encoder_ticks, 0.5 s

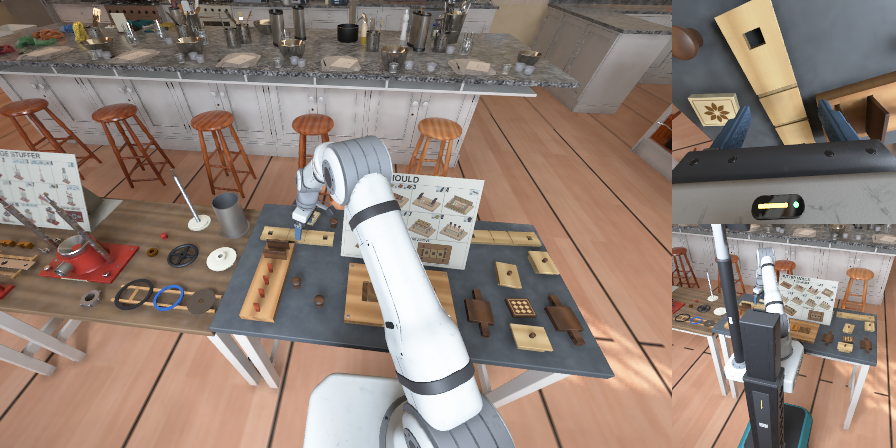R joints -27 53 80 11 41 124, 641 325 864, 4 17 -98, -96 27 0, 80. Torso joints 531. Base. Camera 4 157 1563, 69 6 -72, 8 -100 0
1744,2655,2955,2178,2512,3463,80,531,0,0,2048

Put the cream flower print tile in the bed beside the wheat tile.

1795,2814,2639,2183,2647,3472,80,531,0,0,2048
